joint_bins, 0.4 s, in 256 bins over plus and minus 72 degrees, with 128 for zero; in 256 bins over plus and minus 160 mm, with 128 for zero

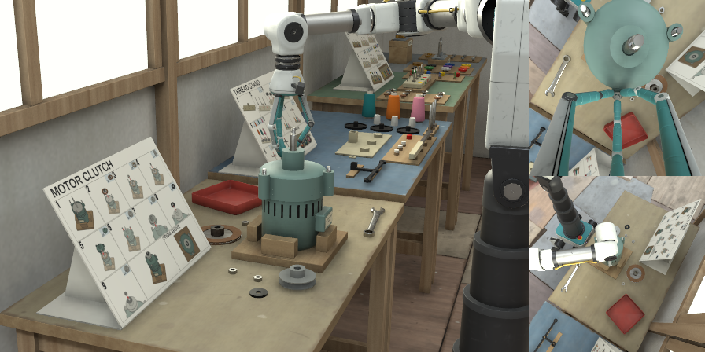R joints 80 58 -85 95 -96 87 -150, 517 -273 218, 0 0 -100, 99 12 0, 15, tips 0 -13 199, 13 7 199, -11 8 199. Torso joints 406. Base. Camera 59 1417 696, 28 -91 -29, -96 -29 1

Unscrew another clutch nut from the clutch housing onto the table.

126 128 131 128 127 130 201 37 128 123 128 132 131 128 124 130 128 128 128 128 128
